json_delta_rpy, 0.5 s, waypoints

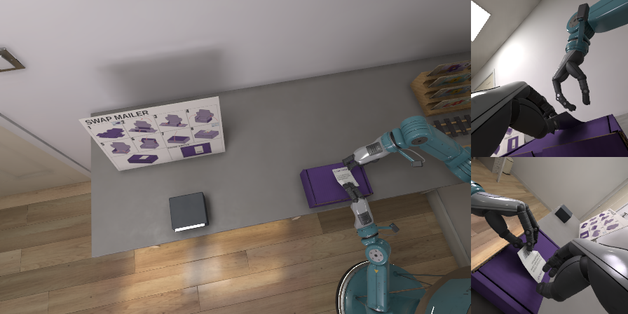R 632 -146 913, -1 0 -100, 58 81 0, 22, tips 15 28 125, 21 65 126, 4 66 125. L 602 -74 895, 74 -51 -43, -53 -6 -84, 0, tips 16 -41 123, 21 -51 124, 4 -50 125. Base. Camera 718 377 1812, 25 -26 -93, -72 -69 0

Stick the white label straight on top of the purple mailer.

{"right": {"position": {"x": 15.6, "y": 31.7, "z": -39.1}, "rotation": {"roll": 0.0, "pitch": -0.3, "yaw": 0.0}, "thumb": {"thumb_x": 0.2, "thumb_y": 0.0, "thumb_z": 0.1}, "index": {"index_x": 0.0, "index_y": -0.1, "index_z": 0.0}, "middle": {"middle_x": 0.0, "middle_y": 0.1, "middle_z": 0.7}}, "left": {"position": {"x": 0.1, "y": 0.2, "z": -0.1}, "thumb": {"thumb_x": 1.4, "thumb_y": -4.6, "thumb_z": -1.3}, "index": {"index_x": 0.1, "index_y": 3.6, "index_z": -1.0}, "middle": {"middle_x": 0.1, "middle_y": 0.9, "middle_z": -1.0}}, "base": {"forward": 0.1, "left": 0.2, "turn_left": 0.0}}
